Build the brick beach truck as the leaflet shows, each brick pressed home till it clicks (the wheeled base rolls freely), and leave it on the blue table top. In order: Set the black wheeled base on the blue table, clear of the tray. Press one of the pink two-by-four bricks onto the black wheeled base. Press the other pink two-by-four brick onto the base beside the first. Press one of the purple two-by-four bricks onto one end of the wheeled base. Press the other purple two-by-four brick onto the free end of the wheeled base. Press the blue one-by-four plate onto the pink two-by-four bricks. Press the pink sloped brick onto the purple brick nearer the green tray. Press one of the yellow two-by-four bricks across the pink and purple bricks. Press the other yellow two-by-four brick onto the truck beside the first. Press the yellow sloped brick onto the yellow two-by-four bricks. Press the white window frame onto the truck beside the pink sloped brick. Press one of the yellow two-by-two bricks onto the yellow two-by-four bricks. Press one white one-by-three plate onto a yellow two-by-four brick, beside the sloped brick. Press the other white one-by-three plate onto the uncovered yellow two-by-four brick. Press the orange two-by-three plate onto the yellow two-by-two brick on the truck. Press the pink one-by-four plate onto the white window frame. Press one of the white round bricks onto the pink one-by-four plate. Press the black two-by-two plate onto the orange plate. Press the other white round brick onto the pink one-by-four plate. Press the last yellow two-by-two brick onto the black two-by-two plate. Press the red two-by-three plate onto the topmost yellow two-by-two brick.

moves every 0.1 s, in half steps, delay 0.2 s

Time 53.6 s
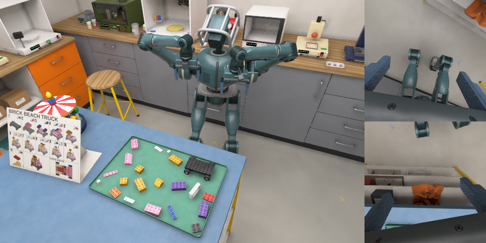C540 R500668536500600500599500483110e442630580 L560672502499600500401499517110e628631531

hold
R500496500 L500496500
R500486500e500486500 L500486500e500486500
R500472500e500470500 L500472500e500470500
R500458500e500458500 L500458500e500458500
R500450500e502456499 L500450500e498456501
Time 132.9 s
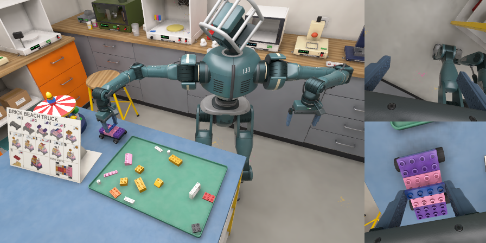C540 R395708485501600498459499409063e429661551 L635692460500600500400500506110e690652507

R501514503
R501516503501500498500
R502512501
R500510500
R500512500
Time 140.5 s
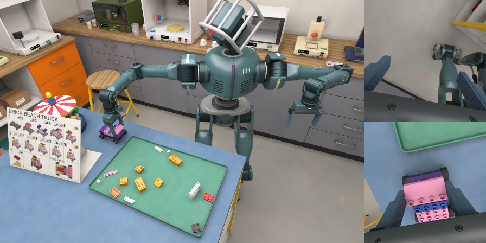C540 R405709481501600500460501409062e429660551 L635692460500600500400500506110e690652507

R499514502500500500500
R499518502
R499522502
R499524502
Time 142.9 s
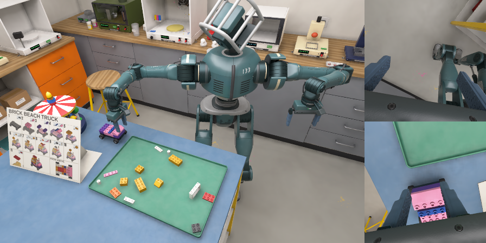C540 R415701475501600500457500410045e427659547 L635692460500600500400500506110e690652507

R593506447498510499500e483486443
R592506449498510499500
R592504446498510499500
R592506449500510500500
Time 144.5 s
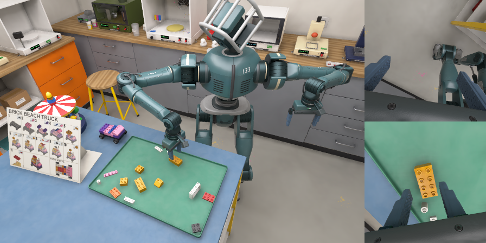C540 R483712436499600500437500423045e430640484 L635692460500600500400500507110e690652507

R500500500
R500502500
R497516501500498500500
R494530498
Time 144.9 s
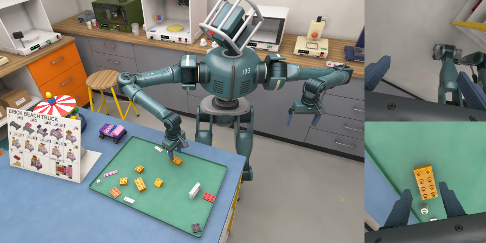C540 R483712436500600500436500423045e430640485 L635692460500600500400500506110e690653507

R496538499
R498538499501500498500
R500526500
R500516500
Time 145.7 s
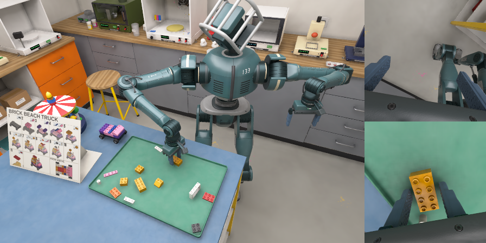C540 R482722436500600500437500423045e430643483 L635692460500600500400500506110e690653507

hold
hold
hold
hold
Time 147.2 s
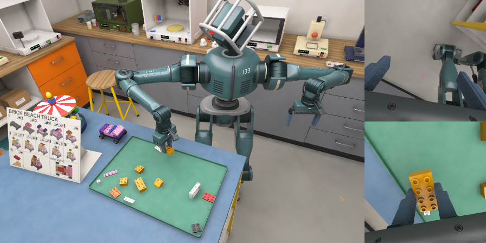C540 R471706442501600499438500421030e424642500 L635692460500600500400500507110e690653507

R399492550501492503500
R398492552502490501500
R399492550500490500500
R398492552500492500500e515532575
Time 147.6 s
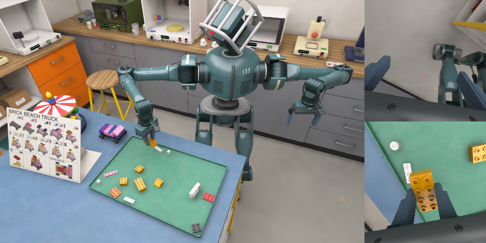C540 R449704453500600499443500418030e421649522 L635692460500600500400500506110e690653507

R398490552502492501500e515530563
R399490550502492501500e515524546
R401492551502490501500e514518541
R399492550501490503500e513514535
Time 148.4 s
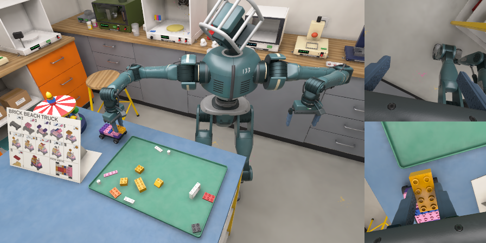C540 R407700474501600499454500411030e426659545 L635692460500600500400500507110e690653507

R423524540
R449540526
R476532510
hold
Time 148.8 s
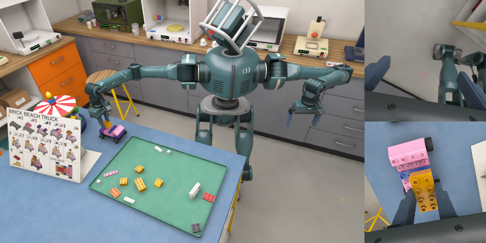C540 R388702484501600499458500409030e427659547 L635692460500600500400500506110e690652507

R498500499500498500500
hold
hold
R501510498
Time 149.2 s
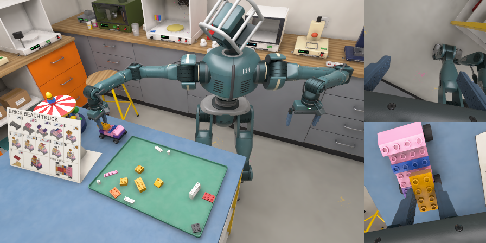C540 R385706486500600499459500409030e427659547 L635692460500600500400500506110e690653507

R501520498499500497500
R501520498
R501512498
R500506500
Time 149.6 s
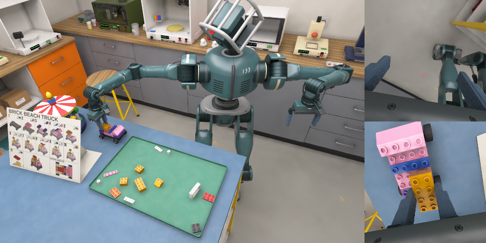C540 R385708485501600499459500409030e427659547 L635692460500600500400500506110e690653507

R500506500e502506501
R500508500e502506501
R500510500e502506501
R500514500
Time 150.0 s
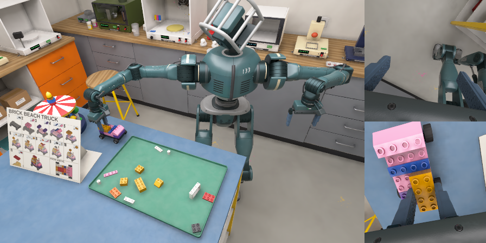C540 R385709485502600499459500409030e427659546 L635692460500600500400500506110e690653507

R499516502
R499520502
R497524501
R497526501
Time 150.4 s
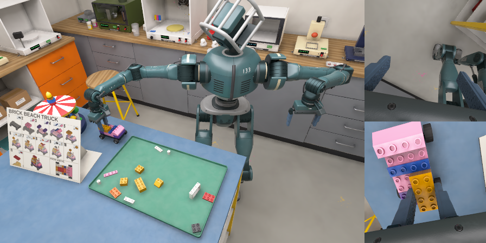C540 R385710485501600499459500409030e427660546 L635692460500600500400500507110e690652507

R499524502
R499526502
hold
hold
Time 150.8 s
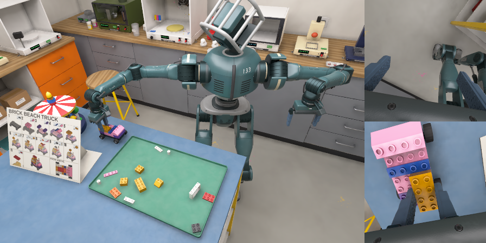C540 R385710485501600499459500409030e427659546 L635692460500600500400500507110e690652507

R496516502
R496508502
R497504501
R500502500500500500510
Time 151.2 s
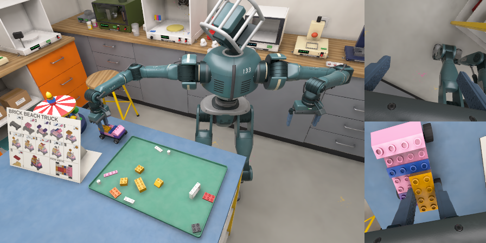C540 R385710485501600499459500409030e427659546 L635692460500600500400500506110e690653507

hold
hold
hold
R500496500
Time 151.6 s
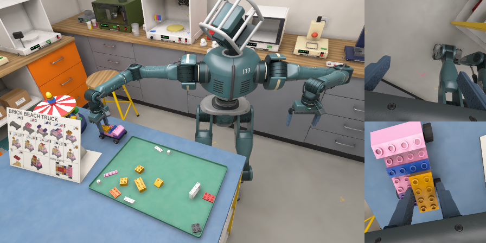C540 R385711485501600499459500409040e427659547 L635692460500600500400500506110e690653507

R500478500
R503458495500502500537
R517444475500512500500
R533442450500528500500e488492471
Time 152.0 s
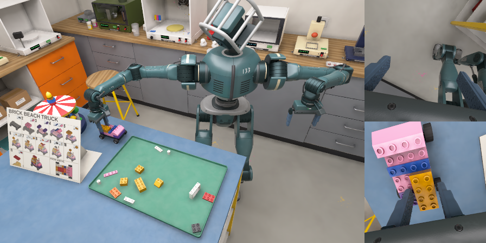C540 R385707485501600499459500409040e427659546 L635692460500600500400500506110e690653507

R552462422500550500500e486494459
R565486406500570500500
R571500398500582500500
R572504397498584499500
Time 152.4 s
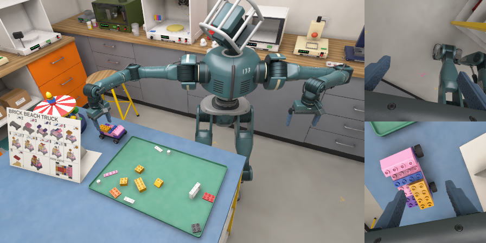C540 R391698476501600499442500419070e425657541 L635692460500600500400500506110e690653507

R572504397498584499500
R572504397498584499500
R571504398500584500500
R574504398499584502500
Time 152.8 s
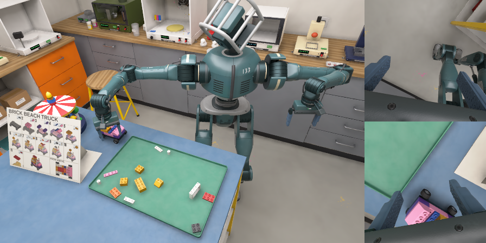C540 R406698454501600499406501465077e421651527 L635692460500600500400500507110e690652507

R574504398499584502500
R571504398497584501500e519462400
R572504397498584499500e528466394
R569504397500582500500e538474393
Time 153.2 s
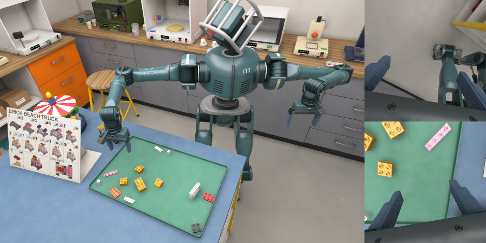C540 R424699430500600500405500532077e423642502 L635692460500600500400500506110e690653507

R569518401500576500500
R564532408499568502500
R549556434499544502500
R527570463500518500500
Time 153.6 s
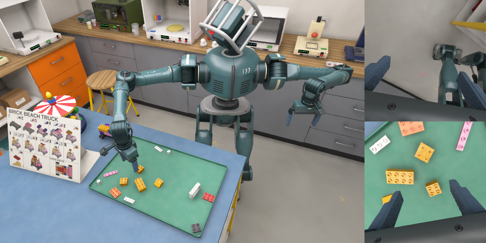C540 R437701411500600501433500574077e430638485 L635692460500600500400500506110e690653507

R509552487498506499500
hold
hold
hold
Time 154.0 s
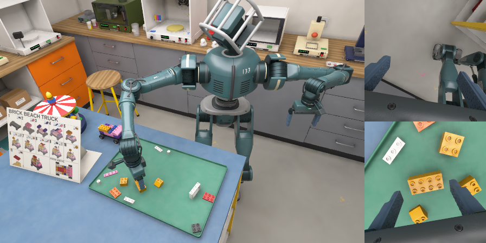C540 R444712401500600500451500587077e436642473 L635692460500600500400500507110e690653507

hold
hold
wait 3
R502514504
R503526507501500498500
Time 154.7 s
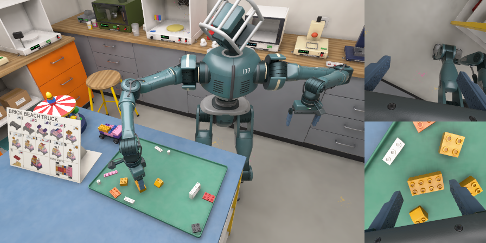C540 R444712401500600500450500587077e436642474 L635692460500600500400500506110e690653507

R503534507
R502532501
R500524500
R500514500
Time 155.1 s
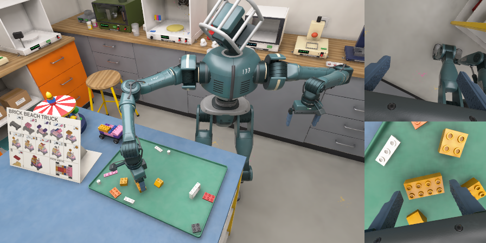C540 R444717402501600501451500587077e436644474 L635692460500600500400500506110e690653507

hold
R500502500
R500500500500500500474
R500500500
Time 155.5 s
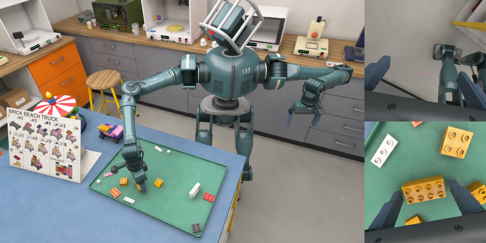C540 R444720402501600501450500587077e436645473 L635692460500600500400500506110e690653507

hold
hold
hold
hold
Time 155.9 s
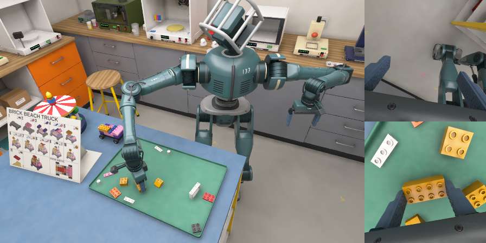C540 R444720402501600501450500587062e436645473 L635692460500600500400500506110e690653507

R497472508
R492444519
R483434547498496499500
R474446574500492500500
R466462593501486498500e455488595
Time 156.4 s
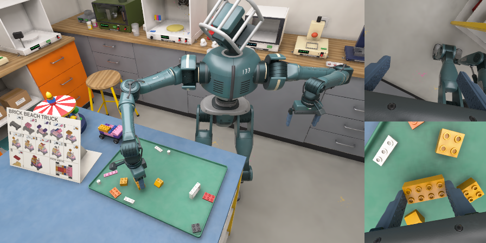C540 R443713405501600500450500587062e432642479 L635692460500600500400500506110e690653507

R463476598501482498500
R462484602500480500500
R461486601502480501500
R458484602502478501500
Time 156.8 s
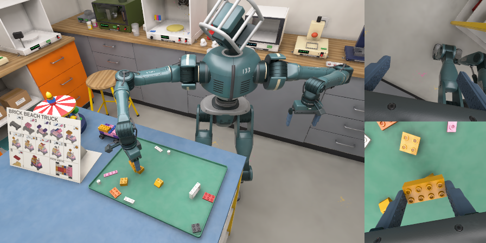C540 R437706422501600499443501582062e425641495 L635692460500600500400500506110e690652507

R453484599500478500500
R450484596500480500500
R445484596503480499500
R441484591502480501500
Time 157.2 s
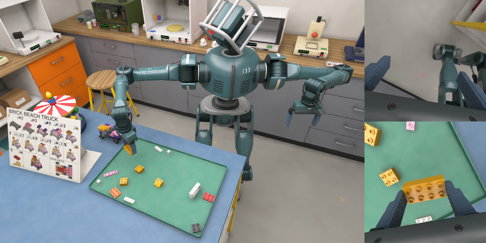C540 R428703443500600499431501572062e421647518 L635692460500600500400500506110e690652507

R436484587502480501500e516538576
R432484587502480501500e519536566
R430486583500480500500e520528557
R428486579500480500500e519510551
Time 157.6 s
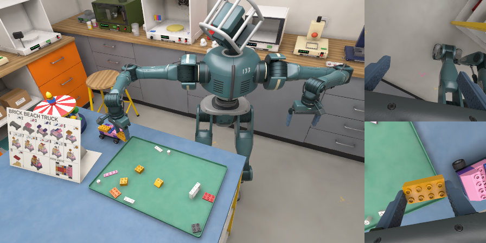C540 R416699462500600499421501561062e423655536 L635692460500600500400500506110e690653507

R425486580502478501500e516492547
R425492580502480501500e516482544
R428500575502484501500e515476539
R444520559499490502500e512480529
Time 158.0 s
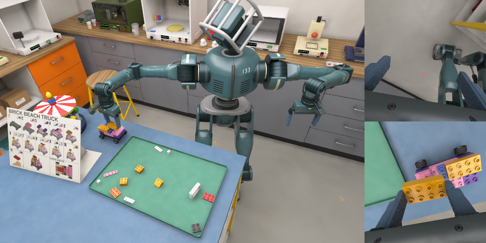C540 R401696480500600499412501548062e427658548 L635692460500600500400500506110e690653507

R462536539e510494521
R482528519502498501500e504504508
R494512506
hold
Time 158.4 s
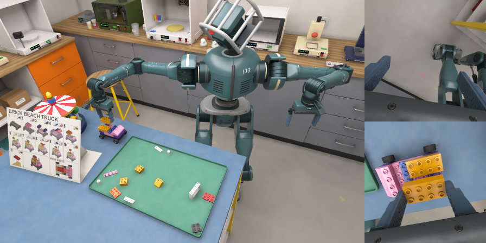C540 R389700492500600498409501541062e430655555 L635692460500600500400500506110e690653507

hold
R497506508
R497514515498500499500
R497520515
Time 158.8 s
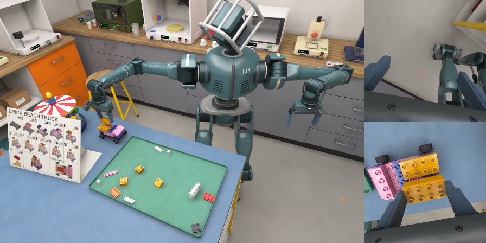C540 R388702493500600499409500541062e430655555 L635692460500600500400500506110e690653507

R499522509
hold
R499506502
hold
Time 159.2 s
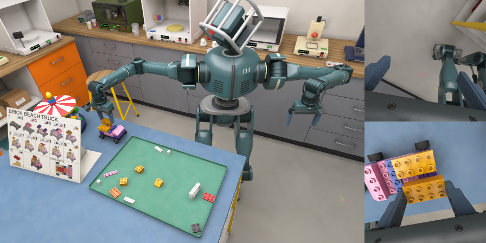C540 R387706496500600499409501541062e431655557 L635692460500600500400500506110e690653507

R500500500
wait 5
R506502492
R508504484
R506506484
R501506491
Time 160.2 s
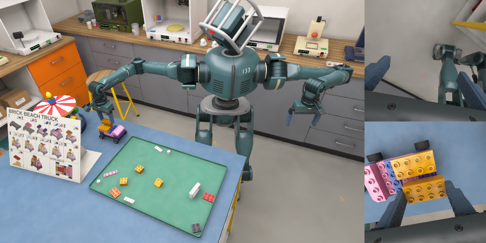C540 R388706495500600498409501541062e431655556 L635692460500600500400500506110e690653507

R499506497
R500506500
R500508500
R500508500
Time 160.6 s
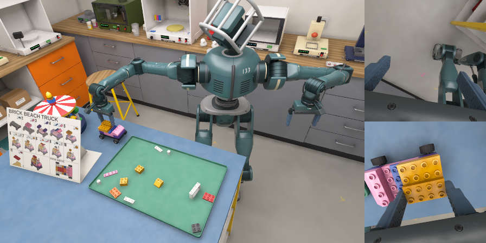C540 R388707493500600499409501541062e430655555 L635692460500600500400500506110e690653507

R500508500
R500510500
R500514500
R500518500500500500500
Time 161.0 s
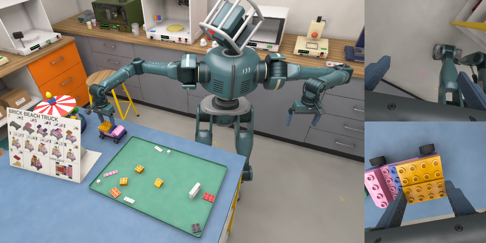C540 R388708493500600499409501541062e430655555 L635692460500600500400500506110e690653507

R499520502
R499524502
R499524502
R499526502
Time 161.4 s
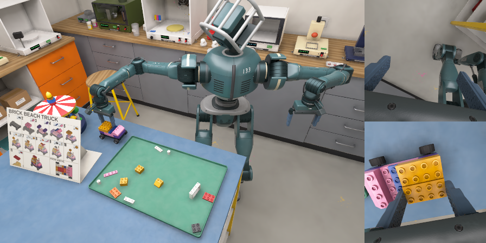C540 R389709493500600498409500541062e430655555 L635692460500600500400500506110e690653507

hold
hold
hold
hold
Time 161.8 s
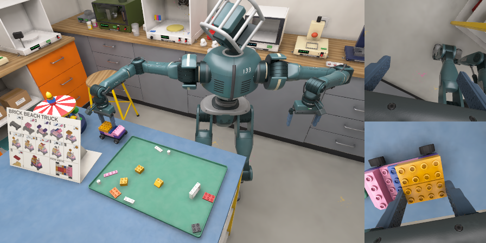C540 R389709493500600498409500541062e430655555 L635692460500600500400500506110e690653507

R497516501e502508501
R497508501e502508501
R497504501
R499500502500500500510
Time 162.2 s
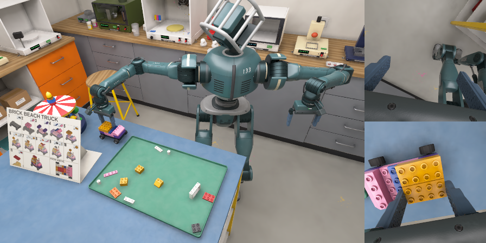C540 R389709493500600498409500541062e430655555 L635692460500600500400500506110e690653507

R500500500
hold
hold
R500496500
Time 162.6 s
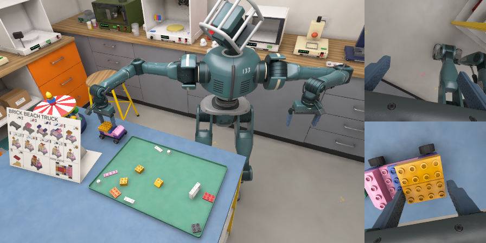C540 R389709493500600499409500541072e430656555 L635692460500600500400500506110e690653507

R500482500
R500468500501500498463
R501474498
R501490496
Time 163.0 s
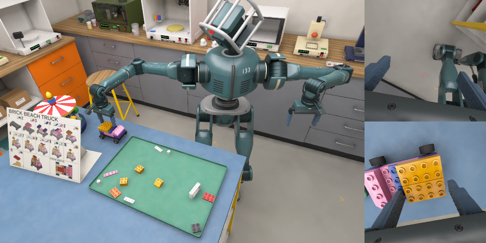C540 R389707493500600498409500541072e430655555 L635692460500600500400500506110e690652507

hold
R501502498
R500506500
R500508500
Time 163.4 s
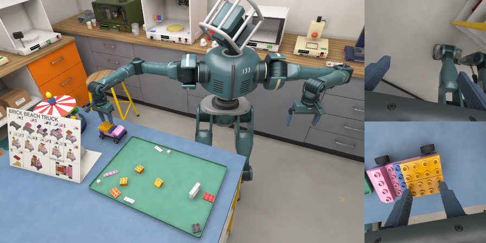C540 R389704492500600499409501541040e430655555 L635692460500600500400500507110e690652507

R500510500
R502510501
R502510501
R500510500
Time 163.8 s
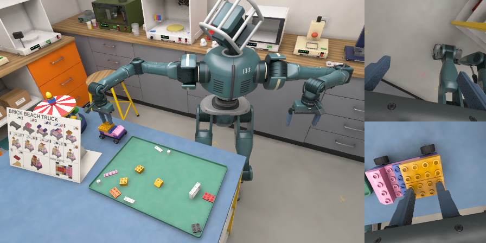C540 R389705492500600499409501541035e430655555 L635692460500600500400500506110e690652507

R499514502
R499518502
R499522502
R499524502
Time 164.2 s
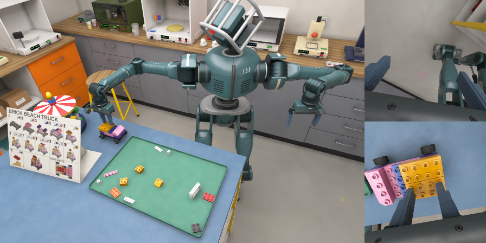C540 R389706492500600498409501541035e430655555 L635692460500600500400500506110e690652507

R496526502
hold
hold
hold
